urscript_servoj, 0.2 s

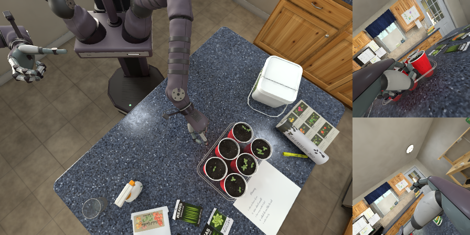R joints 11 1 4 128 120 58 -77, 530 -61 397, 29 96 3, 91 -29 31, 114, tips 15 -25 137, 24 109 141, 6 109 141, -9 32 71, -22 32 63. L joints 18 35 9 88 66 -38 -71, 723 441 89, 33 24 -91, -69 -60 -41, 0, tips 44 -85 94, 21 -87 141, 6 -31 67, -9 -29 61, -21 -30 56. Torso joints 579. Camera 877 297 834, -32 6 -94, 6 100 4
servoj([0.1971, 0.0129, 0.0619, 2.2325, 2.1013, 1.0062, -1.3504]) # right
rq_move(0) # right
set_thumb([0.015, -0.025, 0.137]) # right
set_index([0.024, 0.109, 0.141]) # right
set_middle([0.006, 0.109, 0.141]) # right
set_ring([-0.009, 0.032, 0.071]) # right
set_little([-0.022, 0.032, 0.063]) # right
servoj([0.3152, 0.6085, 0.1573, 1.5337, 1.1581, -0.6694, -1.2343]) # left
rq_move(255) # left
set_thumb([0.044, -0.085, 0.094]) # left
set_index([0.021, -0.087, 0.141]) # left
set_middle([0.006, -0.031, 0.067]) # left
set_ring([-0.009, -0.029, 0.061]) # left
set_little([-0.021, -0.030, 0.056]) # left
set_torso([0.579])

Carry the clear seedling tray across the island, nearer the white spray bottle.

servoj([0.1973, 0.0130, 0.0618, 2.2324, 2.1003, 1.0072, -1.3497]) # right
set_thumb([0.015, -0.024, 0.137]) # right
set_ring([-0.009, 0.032, 0.070]) # right
servoj([0.3050, 0.6451, 0.1502, 1.4997, 1.1551, -0.6771, -1.2577]) # left
set_thumb([0.045, -0.085, 0.094]) # left
set_index([0.021, -0.086, 0.141]) # left
set_middle([0.006, -0.032, 0.068]) # left
set_ring([-0.008, -0.029, 0.062]) # left
